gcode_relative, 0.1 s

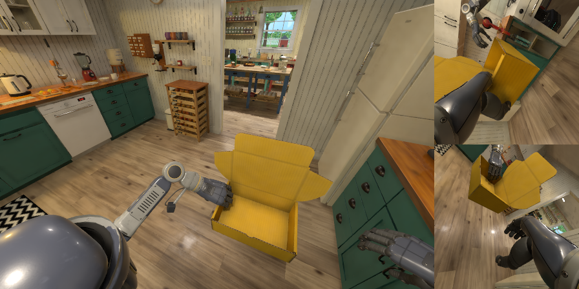R 422 -266 192, 38 9 -92, 41 88 25, 56, tips 15 11 124, 21 82 125, 4 82 125, -13 83 122, -27 85 109. L 444 171 122, 46 -21 -86, 10 98 -18, 3, tips 11 -37 121, 19 -56 123, 4 -55 126, -13 -56 122, -29 -57 109. Base. Head 26 36. Camera 111 38 655, 73 35 -58, 43 -90 0

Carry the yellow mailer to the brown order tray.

T1 G91 G1 X0.0 Y0.0 Z0.0 A0.0 B0.0 C0.0 S56.2
T2 G91 G1 X0.0 Y0.0 Z0.0 A0.0 B0.0 C0.0 S0.0
M100 (base) 6.5 -0.4 0.4
